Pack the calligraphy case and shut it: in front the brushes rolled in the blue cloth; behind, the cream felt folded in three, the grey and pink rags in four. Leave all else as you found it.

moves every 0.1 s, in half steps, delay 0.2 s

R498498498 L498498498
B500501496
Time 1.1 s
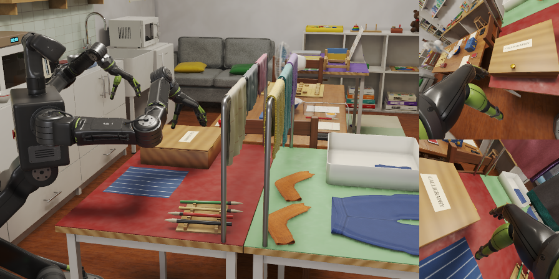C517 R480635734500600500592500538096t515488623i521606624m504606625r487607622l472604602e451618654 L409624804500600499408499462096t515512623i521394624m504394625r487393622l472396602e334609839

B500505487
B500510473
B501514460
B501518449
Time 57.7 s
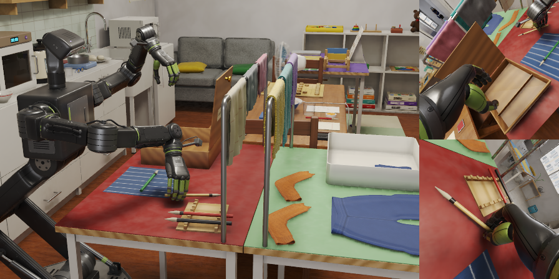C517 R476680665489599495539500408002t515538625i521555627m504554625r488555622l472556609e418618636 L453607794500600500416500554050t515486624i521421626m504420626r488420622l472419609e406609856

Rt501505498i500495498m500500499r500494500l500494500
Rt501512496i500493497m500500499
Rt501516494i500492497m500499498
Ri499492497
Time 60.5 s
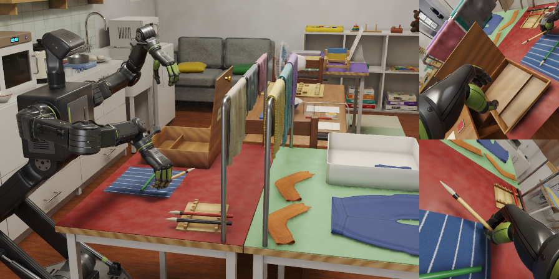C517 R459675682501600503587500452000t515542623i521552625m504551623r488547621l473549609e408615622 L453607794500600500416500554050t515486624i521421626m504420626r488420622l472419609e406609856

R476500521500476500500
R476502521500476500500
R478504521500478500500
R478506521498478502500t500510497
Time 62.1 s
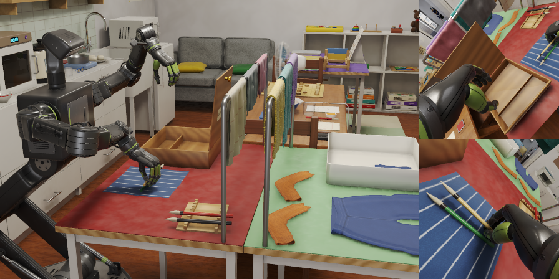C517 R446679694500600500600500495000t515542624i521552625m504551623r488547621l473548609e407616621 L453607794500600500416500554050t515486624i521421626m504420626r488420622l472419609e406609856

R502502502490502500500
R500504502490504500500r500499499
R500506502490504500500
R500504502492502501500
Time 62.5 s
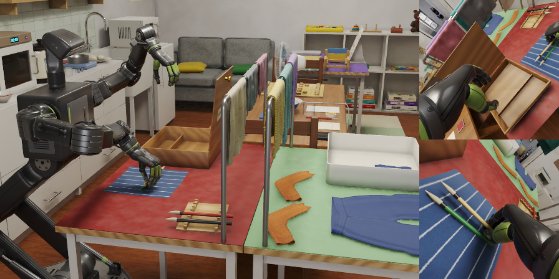C517 R447680695499600493600500493000t515542624i521552625m504551623r488546621l473548609e410616625 L453607794500600500416500554050t515486624i521421626m504420626r488420622l472419609e406609856

hold
hold
hold
Rt500505498i500496499
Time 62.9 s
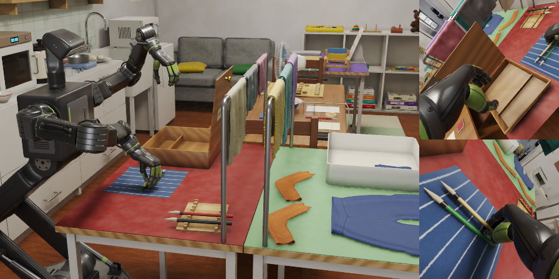C517 R447681695499599489600500492000t515542624i521552625m504551623r488546621l473548609e412616627 L453607794500600500416500554050t515486624i521421626m504420626r488420622l472419609e407609856

Rt500501500i500499500l500500501
Rt500498500i500502500m500502500r500502500l500502500
R498500498t500496500i500504500m500505500r500505500l501503500
Rt500491500i500511499m500510501r500512500l499516500
Rt500490500m500509501r500515501l499513500
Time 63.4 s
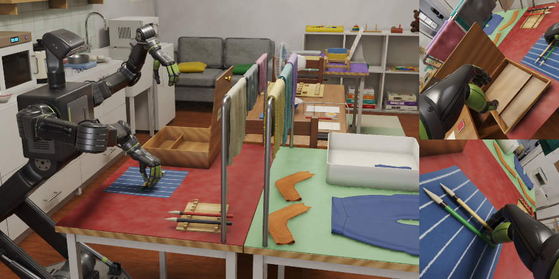C517 R447681695499599489600500492001t515538624i522555626m504554623r488550621l473551609e412616627 L453607794500600500416500554050t515486624i521421626m504420626r488420622l472419609e407609856

Rt500494501m500507502l499511500
Rt500498500i500502500l501505500
Rr500502500
hold
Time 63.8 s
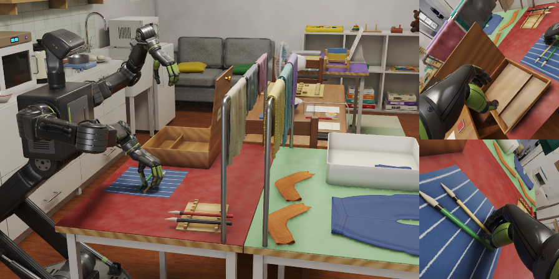C517 R447681695499599490600500492018t515531624i522564625m504562625r488563622l472564610e412616627 L453607794500600500416500554050t515486624i521421626m504420626r488420622l472419609e407609856

hold
hold
R498476500
R498456500500502500500t500499500m500501500r500501500l500501500
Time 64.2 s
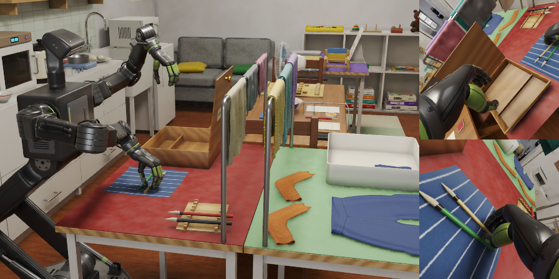C517 R447680695499599490600501492017t515531624i522563625m504563625r488563621l473565610e412616627 L453607794500600500416500554050t515486624i521421626m504420626r488420622l472419609e406609856

R501454496500510498500
R503460492503518496500t500498500i499501500m500502500r500502500l500502500
R509466481505526495500
R517472470505532493500t500498500i500502500
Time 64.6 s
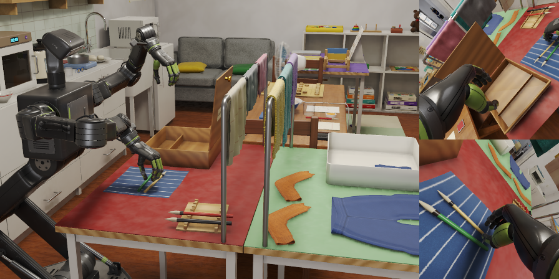C517 R448671694500600491598499482019t515530624i521564625m504564625r488565621l473567610e412611627 L453607794500600500416500554050t515486624i521421626m504420626r488420622l472419609e406609856

R525476457505536493500m500501500
R533478449505536493500m500501500r500501500l500501500
R538482439505536493500t500499500m500501500
R541484432505536493500t500498500i500501500m500502500r500502500l500502500
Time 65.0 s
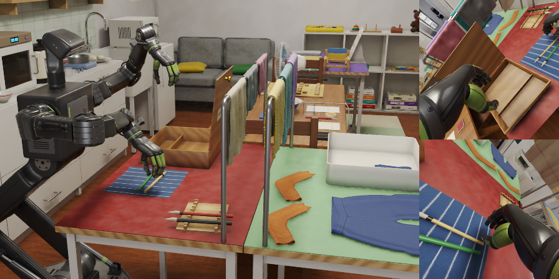C517 R454666685503600495590495457022t515528624i521565625m504565625r488566622l473568610e410609625 L453607794500600500416500554050t515486624i521421626m504420626r488420622l472419609e407609856

R544486430505536493500
R546488430503534492500i500502500r500502500l500502500
R546490428503534492500m500501500
R544492430505536493500t500499500i500502500m500501500
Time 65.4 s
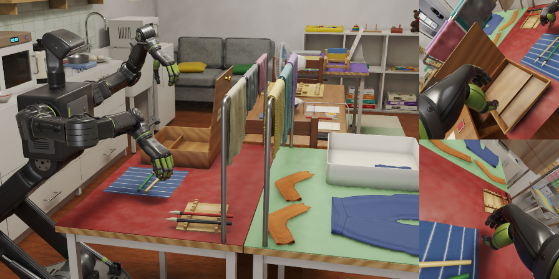C517 R464664670507600497575493434026t515527624i521567625m504567625r488568622l473570610e406610620 L453607794500600500416500554050t515486624i521421626m504420626r488420622l472419609e406609856

R541494434506536491500
R536498439506536491500
R534500443505536493500
R533500445505536493500
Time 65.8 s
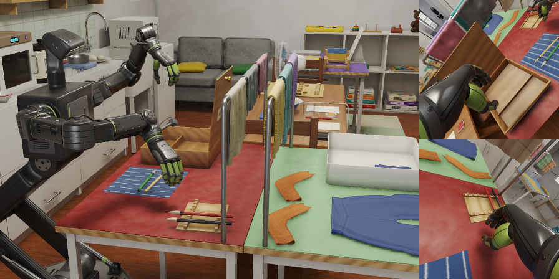C517 R473663657511599499557493418027t515526624i521568625m504568625r488568622l473570610e404611619 L453607794500600500416500554050t515486624i521421626m504420626r488420622l472419609e406609856

R535502447503534492500
R535504447503534492500
R533506445505536493500
R533508447506536491500
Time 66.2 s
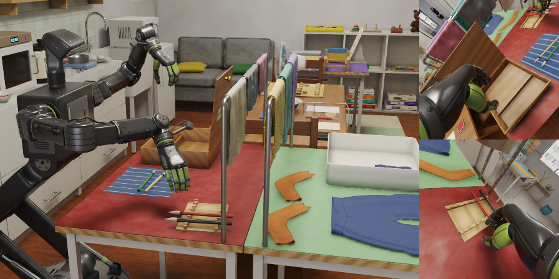C517 R482664644517599499530494405028t515526624i521568625m504568625r488568622l473570610e406613620 L453607794500600500416500554050t515486624i521421626m504420626r488420622l472419609e406609856

R533510447506536491500
R533512447505536493500
R528512452503532492500
R522510461503526494500
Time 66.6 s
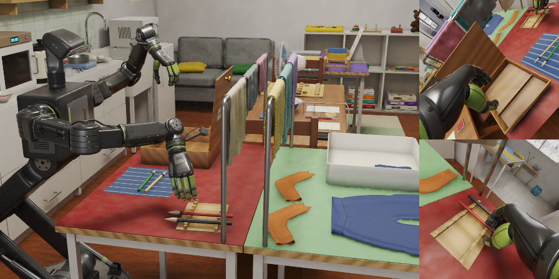C517 R489666634521598499506498400028t515526624i521568625m504568625r488568622l473570610e410615624 L453607794500600500416500554050t515486624i521421626m504420626r488420622l472419609e406609856

R517508470503518494500
R511506480501512496500
hold
hold
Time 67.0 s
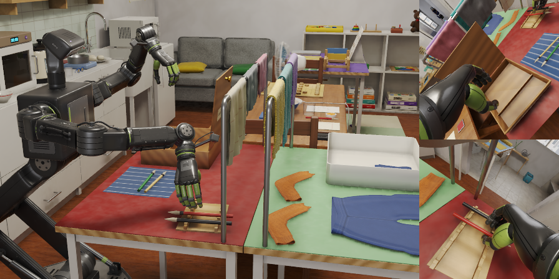C517 R494669627524597498491500400028t515526624i521568625m504568625r488568622l473570610e413617627 L453607794500600500416500554050t515486624i521421626m504420626r488420622l472419609e406609856

hold
hold
R500502498i500501500
R503508496502498500500
R505516497502496502500t500504500i500498500m500499500
